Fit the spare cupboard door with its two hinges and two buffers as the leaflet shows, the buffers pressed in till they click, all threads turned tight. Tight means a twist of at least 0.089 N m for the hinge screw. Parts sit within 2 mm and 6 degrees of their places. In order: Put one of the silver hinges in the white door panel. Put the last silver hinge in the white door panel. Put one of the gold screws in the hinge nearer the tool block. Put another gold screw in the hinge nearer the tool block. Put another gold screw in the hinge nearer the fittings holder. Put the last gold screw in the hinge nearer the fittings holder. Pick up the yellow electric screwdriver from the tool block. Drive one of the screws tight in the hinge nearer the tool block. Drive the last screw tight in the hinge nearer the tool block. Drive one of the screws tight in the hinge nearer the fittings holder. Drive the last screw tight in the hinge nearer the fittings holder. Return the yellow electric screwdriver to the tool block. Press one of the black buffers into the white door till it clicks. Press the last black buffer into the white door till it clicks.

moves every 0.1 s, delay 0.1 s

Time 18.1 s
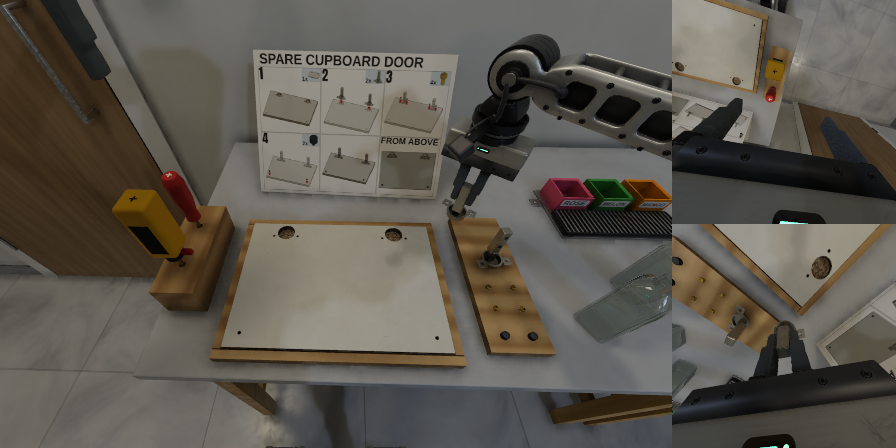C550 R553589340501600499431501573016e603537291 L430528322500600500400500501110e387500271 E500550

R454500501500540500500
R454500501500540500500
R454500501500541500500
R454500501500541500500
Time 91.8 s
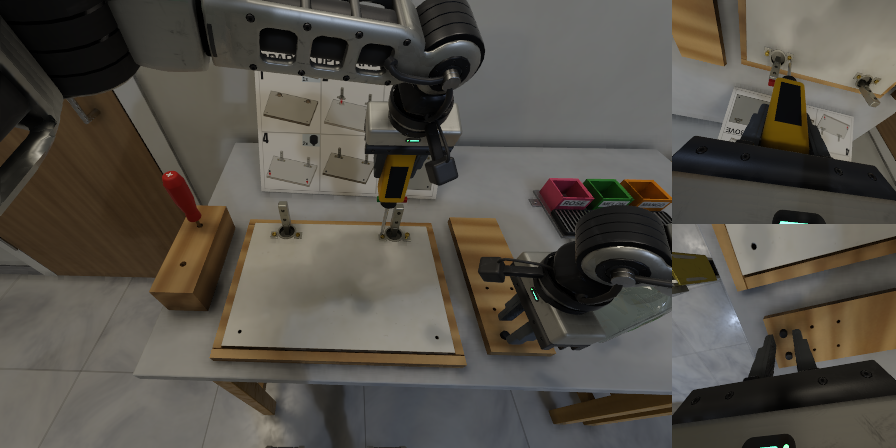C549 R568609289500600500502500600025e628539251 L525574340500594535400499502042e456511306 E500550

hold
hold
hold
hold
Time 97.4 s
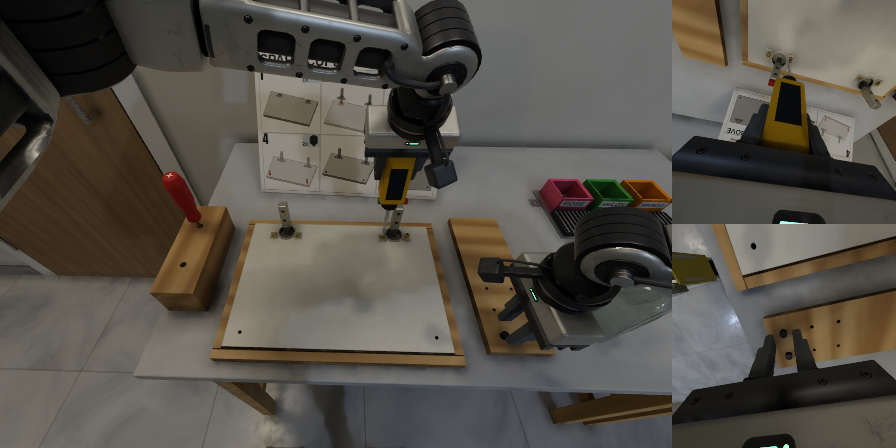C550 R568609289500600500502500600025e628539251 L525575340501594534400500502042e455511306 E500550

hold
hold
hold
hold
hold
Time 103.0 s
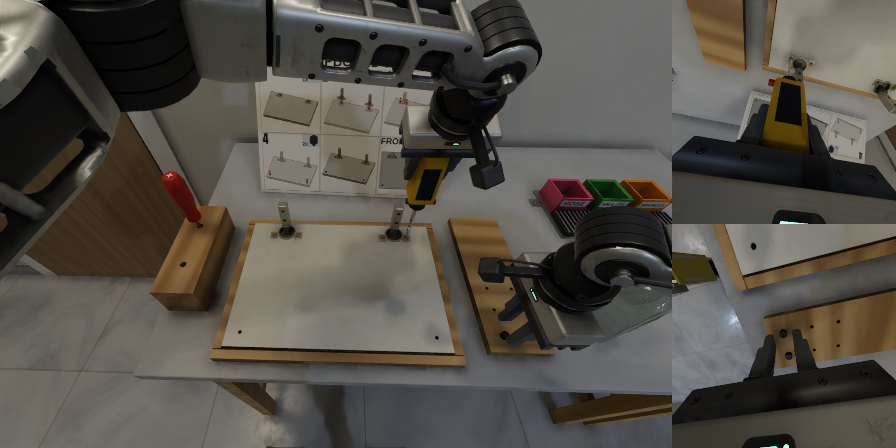C549 R568609289500600500502500600025e628539251 L537575339501594535400501502042e467513304 E500550

hold
L500507500
hold
L500507500
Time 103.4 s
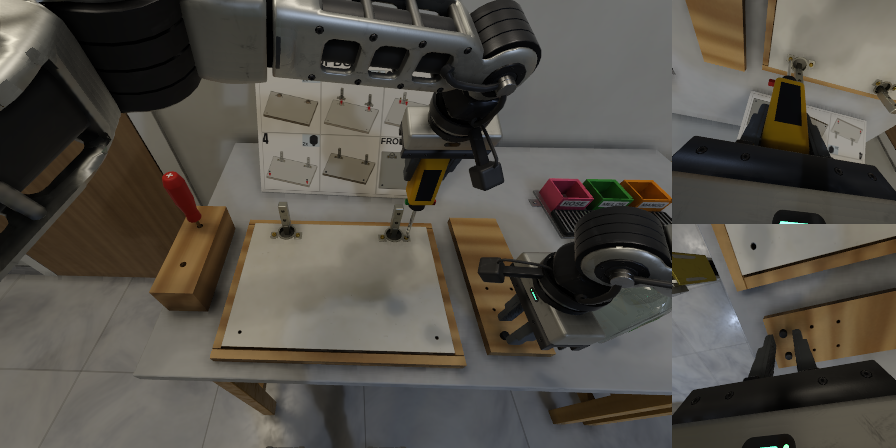C549 R568609289500600500502500600025e628539251 L537575339501594535400500502042e467513304 E500550

hold
hold
L500507500499501501500
hold
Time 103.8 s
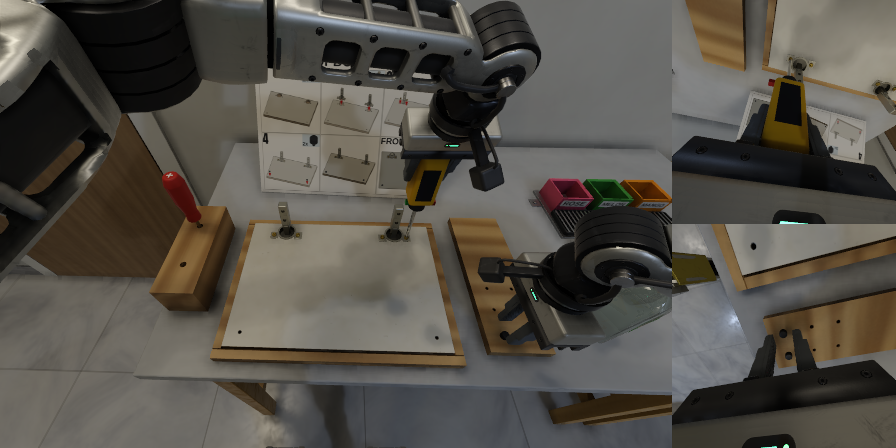C549 R568609289500600500502500600025e628539251 L537575339501594535400500501042e467513304 E500550

hold
hold
hold
hold
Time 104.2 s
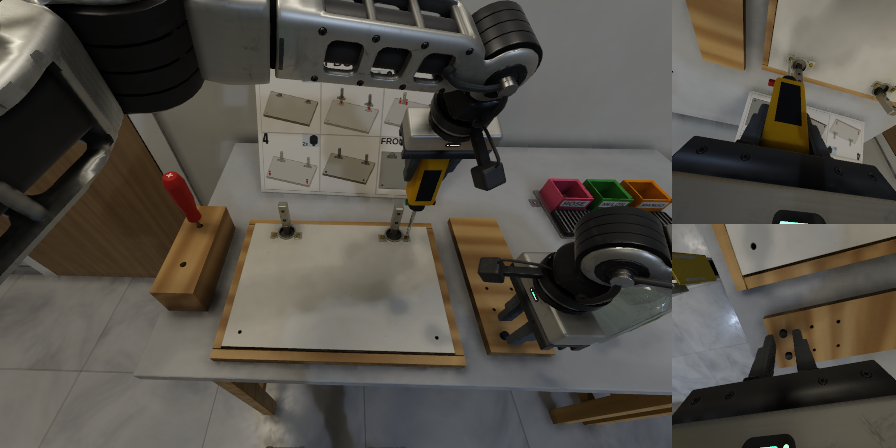C549 R568609289500600500502500600025e628539251 L537575339500594535400500500042e468513304 E500550

hold
hold
R501507500 L499504500499499500500
R503514499 L499502500499497500500
R502514499 L499500500
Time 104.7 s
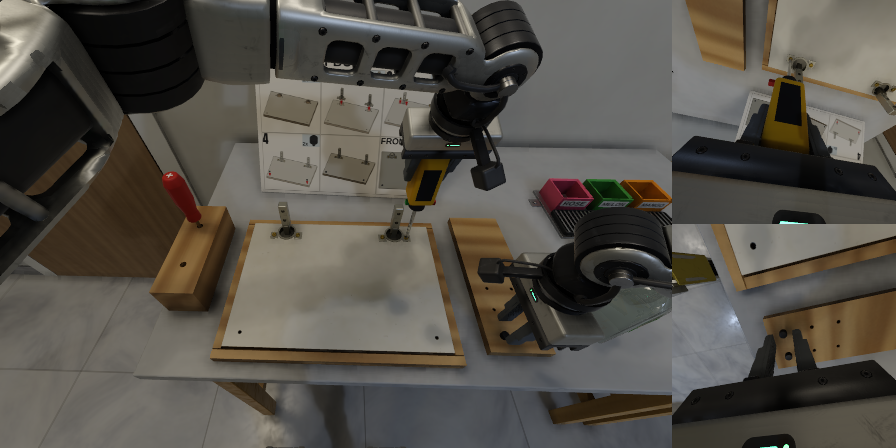C550 R569611289500600500502500600025e628540251 L537575339500594535400500499042e468513303 E500550

R501511499500501499500 L500497500500499501500
L500491499
R500502500500500500475 L499485500
L497478501
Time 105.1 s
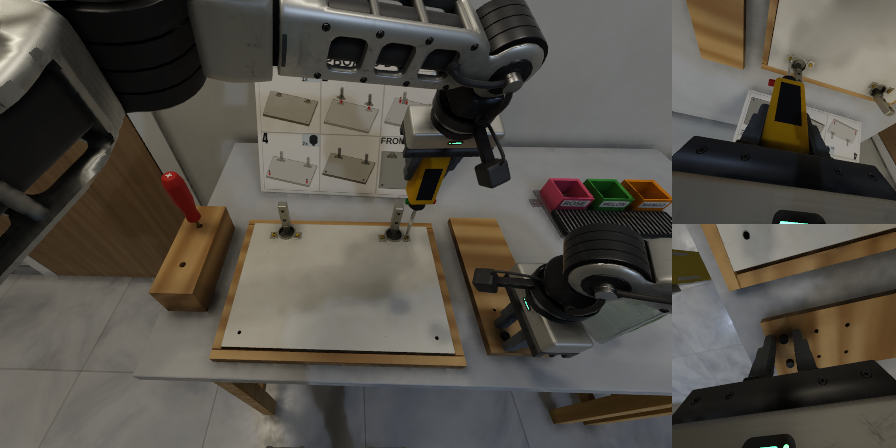C550 R569615288501600500503500600025e627541251 L537573339499594534400500498042e468511303 E500550

L493475501
L477480497
L461488492
L452494490
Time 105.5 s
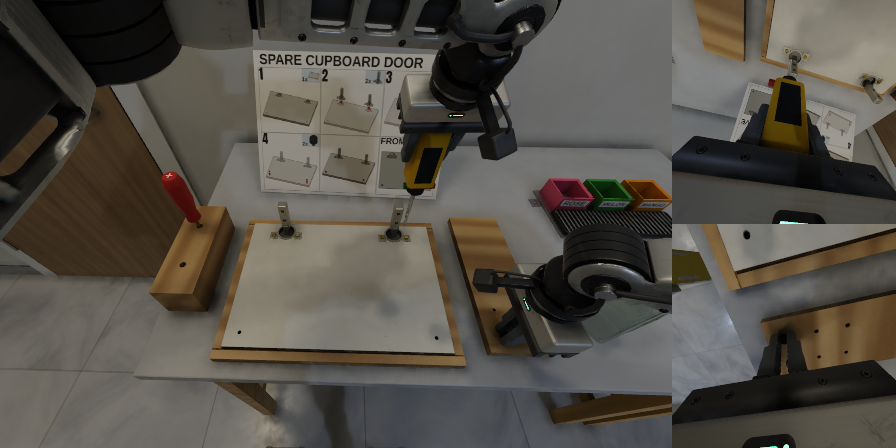C550 R569615288500600500503500600010e627541251 L530564338499594535400500498042e457506304 E500550

L451496488
L451497488499501500500
L451497488
L450497489
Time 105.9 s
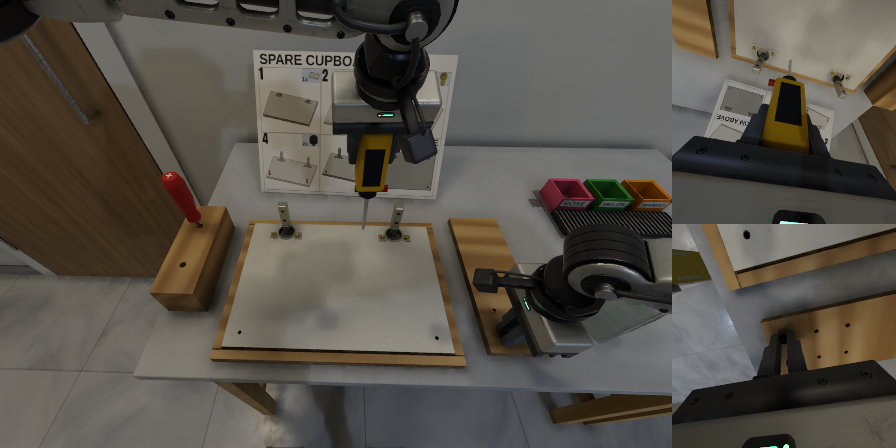C550 R569615288500600500503500600010e628541251 L509563334500594534400500499042e435503303 E500550

L450497489500500501500e452495486
L451497488e453496483
L451497488e453500480
L450497489500501500500e452503476
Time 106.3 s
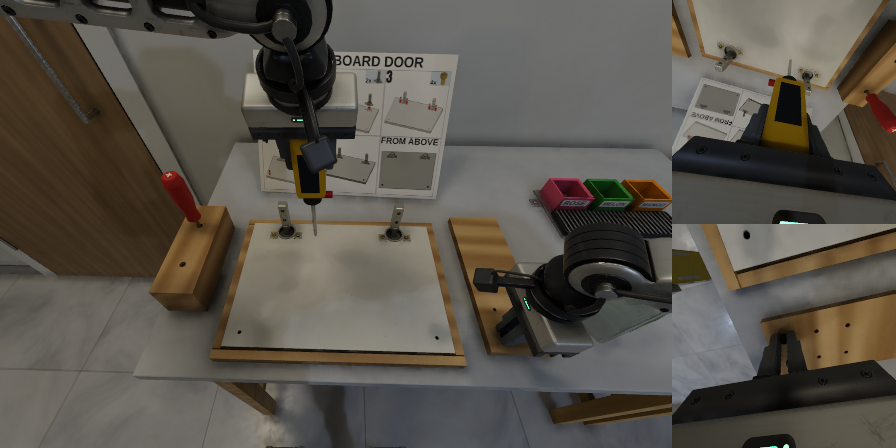C550 R569615288500600500503500600010e627541251 L487561329500594534400500499042e414502296 E500550

L450498489e453507473
L451497488e456506469
L451497488499501501500
L451497488
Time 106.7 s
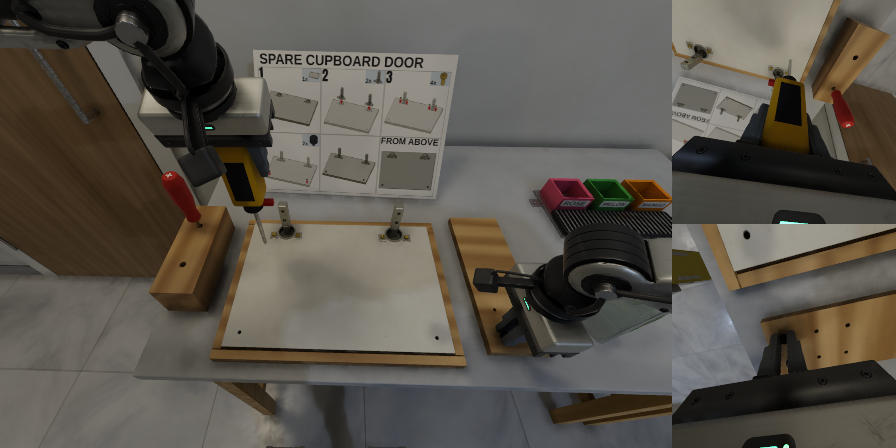C550 R569615288500600500503500600010e628541251 L466560324500594535400500500042e394505283 E500550

L451497489
L454498490
L458500490
L467503492
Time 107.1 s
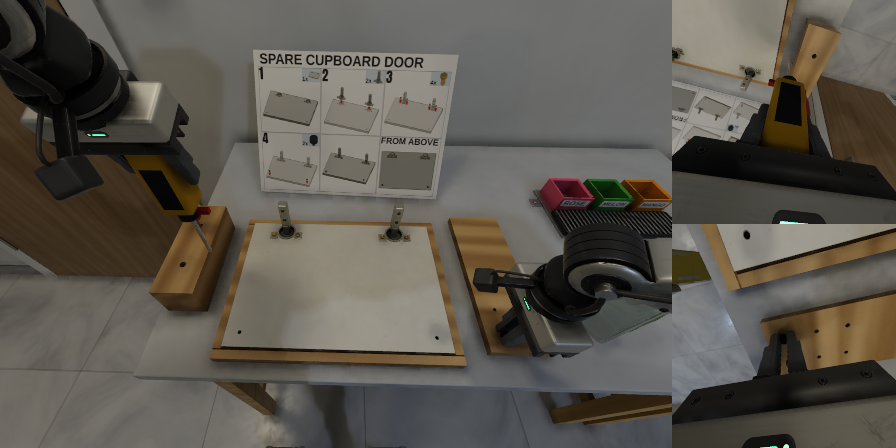C550 R569615288500600500503500600010e628541251 L445559319500594534400500501042e380513266 E500550

L477506495
L489505497
hold
hold
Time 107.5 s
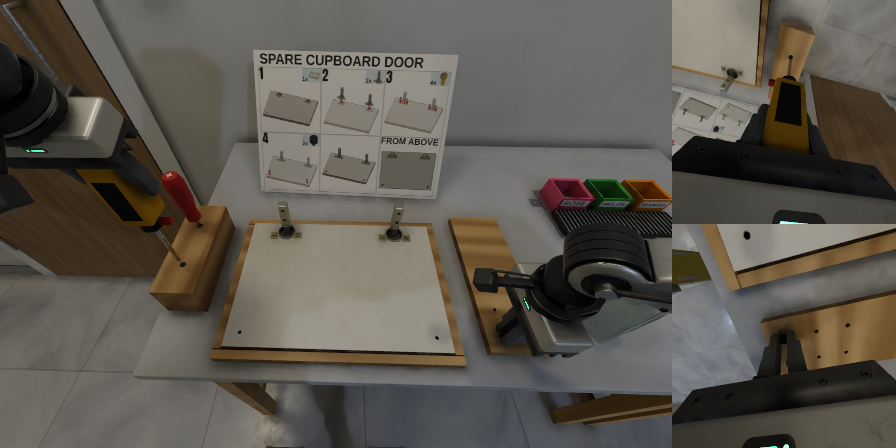C550 R569615288500600500503500600010e628541251 L437562317500594534400500501042e376517260 E500550

hold
hold
R500494500 L500503501
R500486500 L501507502
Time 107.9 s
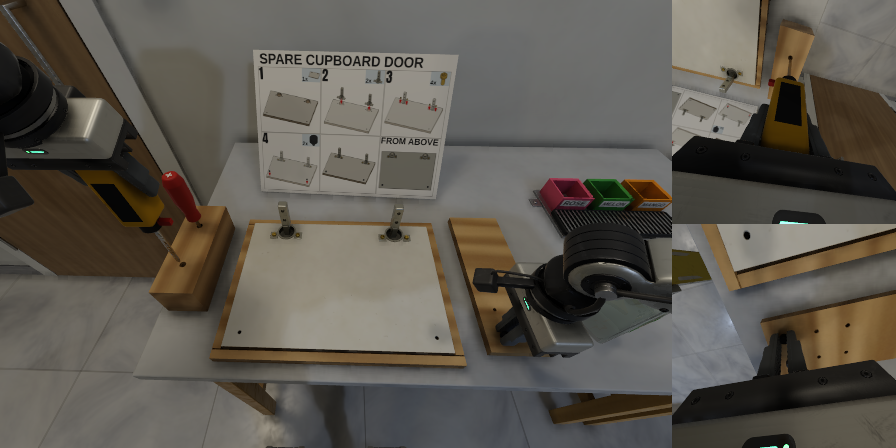C550 R569614288500600500503500600010e628540251 L437562318500594534400499501042e376517260 E500550

R497478501 L500511501
R491475501 L500515500
R474483503e491505527 L500522500
R457493505 L500527500e499505500
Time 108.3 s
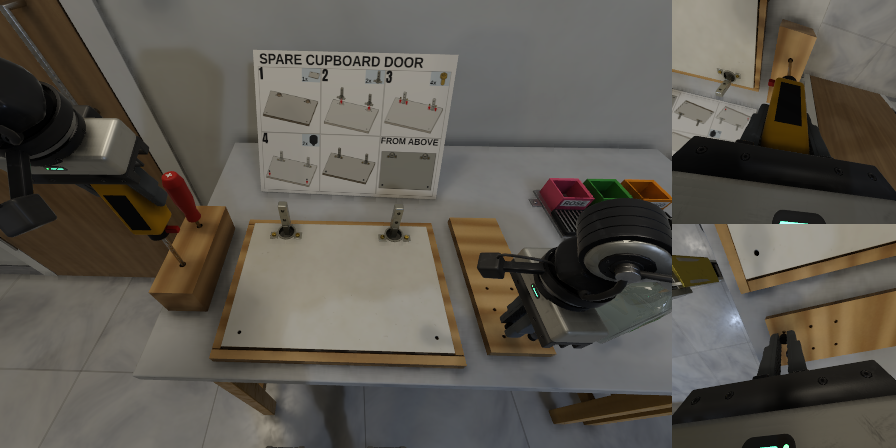C549 R563605290500600500503500600010e626540256 L437567318499594534400499501042e376518261 E500550

R448498501 L500536500e499506500
R505501503 L498502503499500500500
L497483505
hold
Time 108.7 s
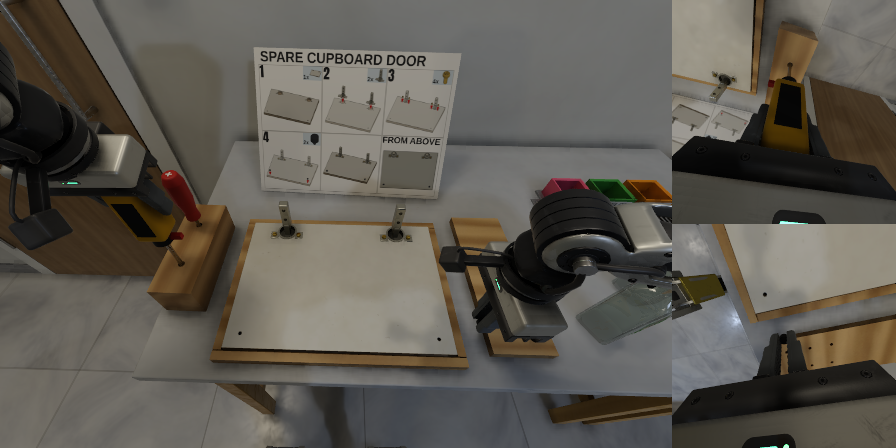C550 R560604290500600500503500600010e625541260 L437567319499594534400499500042e377517261 E500550

hold
R499500501
hold
L502498499501500500500
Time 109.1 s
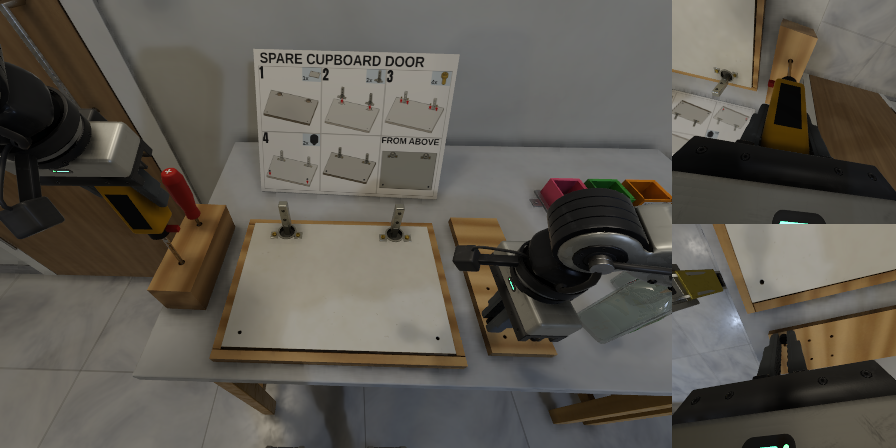C550 R560605290500600500503500600010e625541260 L437568319499594534400498500042e377517261 E500550

L501498500
L500496500
L500492500500500499500
L499489500500500498500
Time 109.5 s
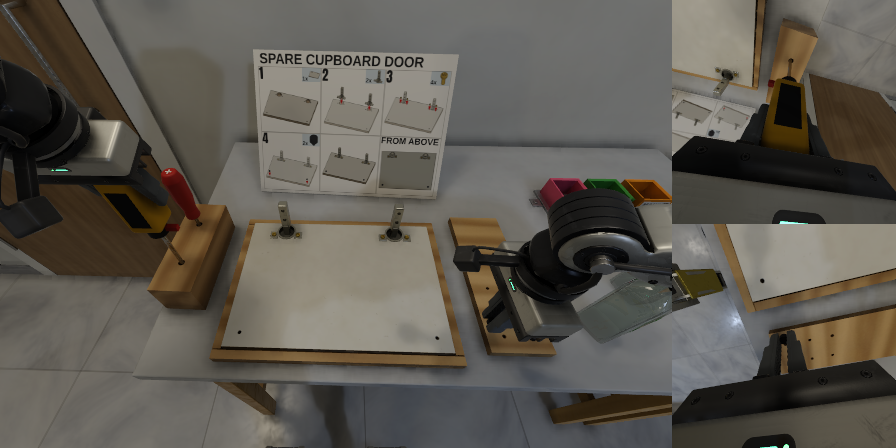C550 R560605290500600500503500600010e625541260 L437566319499594535400499500042e377517260 E500550

L498489501500501498500
hold
hold
L500499499
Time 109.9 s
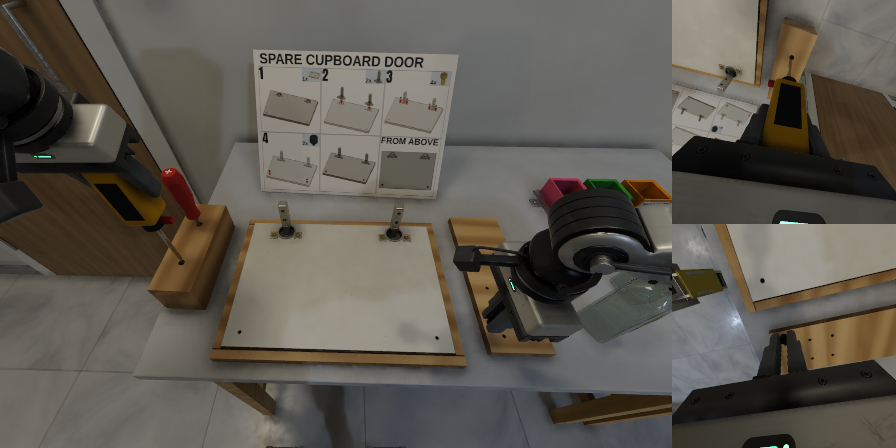C550 R560605290500600500503500600010e625541260 L436564319501594535400500501042e376517259 E500550

hold
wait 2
L499501500
L498503500
L499505499
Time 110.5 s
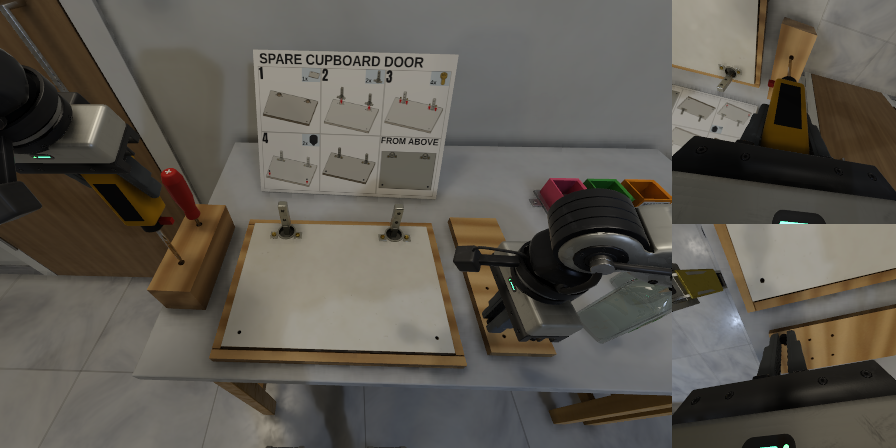C550 R560605290500600500503500600010e625541260 L436564319501594535400500501042e376518259 E500550

L500506499
L500506500
L500506500
L500506500
